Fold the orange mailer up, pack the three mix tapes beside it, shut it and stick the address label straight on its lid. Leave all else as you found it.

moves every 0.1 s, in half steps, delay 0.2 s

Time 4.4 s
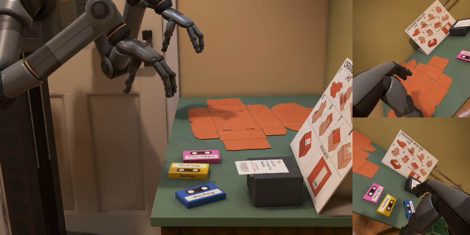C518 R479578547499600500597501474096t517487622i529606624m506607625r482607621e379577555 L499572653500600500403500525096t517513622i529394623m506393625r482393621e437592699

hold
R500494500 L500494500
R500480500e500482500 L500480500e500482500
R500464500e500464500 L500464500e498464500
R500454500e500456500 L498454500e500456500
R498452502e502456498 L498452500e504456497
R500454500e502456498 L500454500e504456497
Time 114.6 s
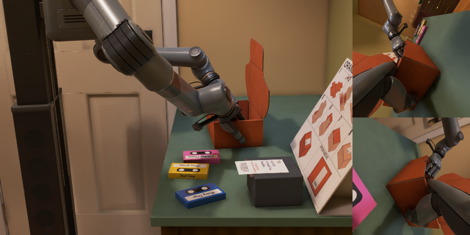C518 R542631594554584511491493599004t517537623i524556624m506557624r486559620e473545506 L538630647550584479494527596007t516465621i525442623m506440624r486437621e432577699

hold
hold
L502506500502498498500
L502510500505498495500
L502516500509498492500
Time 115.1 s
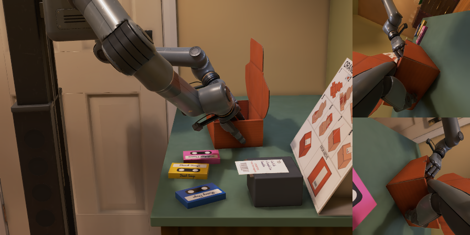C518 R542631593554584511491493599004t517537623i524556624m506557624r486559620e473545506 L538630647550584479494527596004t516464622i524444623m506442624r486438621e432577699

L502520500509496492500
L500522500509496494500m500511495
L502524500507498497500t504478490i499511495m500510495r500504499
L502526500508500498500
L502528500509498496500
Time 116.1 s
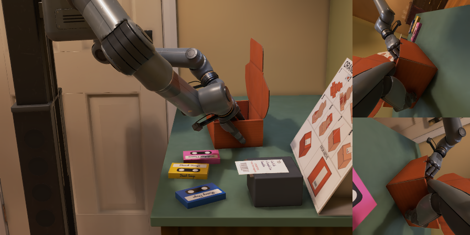C518 R542631593554583511491493599004t517537623i524556624m506557624r486559620e473545506 L538631647554583488495518598004t516462621i524443623m506441625r486438621e432577698

Lt500501500i500499500m500499500r500499500
Lt500501500i500499500m500499500r500498500
Lt500502500i500498500m500498500r500498500
Lt500502500i500498500m500498500r500497500
Lt501506501i501494501m500493500r500496500
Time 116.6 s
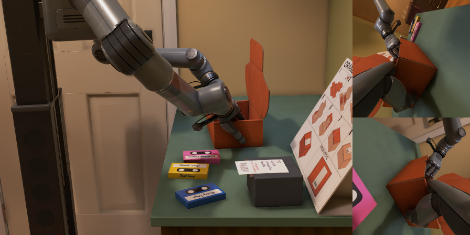C518 R542631593554584511491493599004t517537623i524556624m506557624r486559620e473545506 L538631647554584488495518598007t516464621i525441623m506439625r486437621e432577698

Lt501508502
Li500495501
hold
hold
L500526502509498494500i500499500
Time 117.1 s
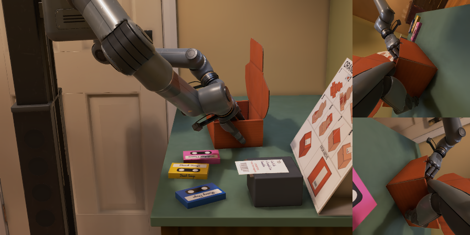C518 R542631593554583511491493599004t517537623i524556624m506557624r486559620e473545506 L538631647554584488494518598022t517472623i525435624m506432625r486432621e431577698

L501526504513498495500t500501500i500499500
L501528504516500497500
L501528504516500497500
L501528504515498495500
L501528504515498495500
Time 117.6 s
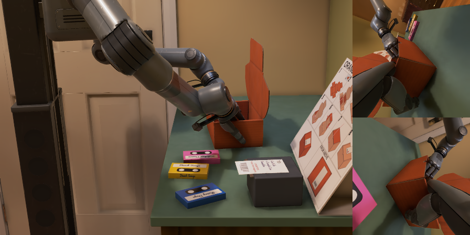C518 R542631593554583511491493599004t517537623i524556624m506557624r486559620e473545506 L538631648553584493494511599025t517474623i525433625m506432625r486432621e432577698

hold
hold
Rt506521492i499488495m500493497 Lt500502500i500498500m500499499r500499500
Rt503509497i500495498m500497499 Lt500507500i501493500m500493499r499493500
Rt500499500i500501500m500501500r500501500 Lt500511501i501489500m500490500r499490500
Lr499491500
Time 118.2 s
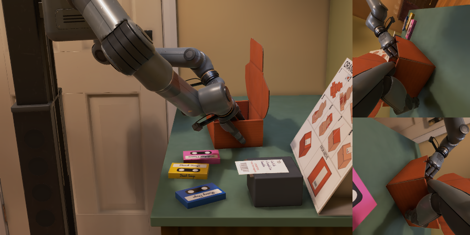C518 R542631593554583511491493599004t517536623i524556624m506557624r486559620e473545506 L538631649553585498494507600025t516474623i525432625m506432625r486432621e432577698

Rt500499500i500502500m500502500r500502500
Rt500499500i500502500m500502500r500503500
Rt500497500i500504500m500504500r500504500 Lm500499500
Rt501490500i501510500m500509500r499510501
Rt501485500i501514500m500513500r499514501
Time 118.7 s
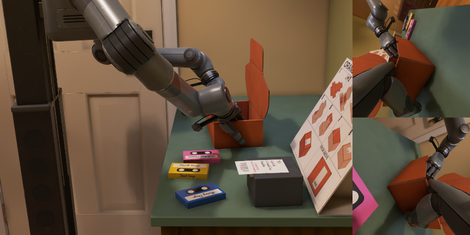C518 R541631593553584510492493599009t516534623i525559624m506559624r486561620e474545506 L538631649553585497494507600046t516485624i526422625m506422625r485421621e432577698

Rt500482500i502517500m500517500r498518501
Rt500482500i502518500m500518500r499514501
Rt500482500i502518500m500517500r499516500
Rt500483500i502518500m500518500r498517500
Rt500488500r499513499
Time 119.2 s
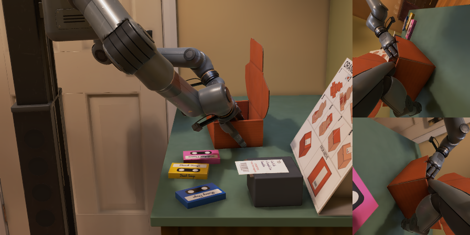C518 R541631594553584511492493599043t517517623i526576624m506576624r485579621e474545506 L538631649553585498494507600047t516485624i526422625m506422625r485421621e432577698

Rr499506499
Ri500501500
hold
L500524500499500496500
L502514498489500498500
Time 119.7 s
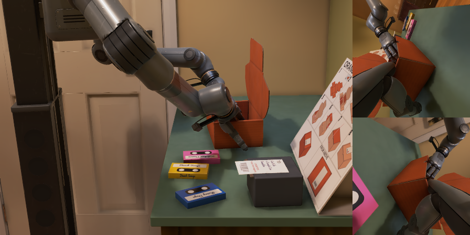C518 R541631594553584510492493599084t517496623i528597624m506597624r483597621e474545506 L538631649553585497494507600047t516485624i526422625m506421625r485421621e432577698

R504504497506502501500 L502498498482498500500
R503496495517504505500 L504476497476498501500e493498503
R503480493522504506500 L501450496480500502500
R499458496522502506500 L495434497490502502500
R493438497516500507500 L480422504495500507500
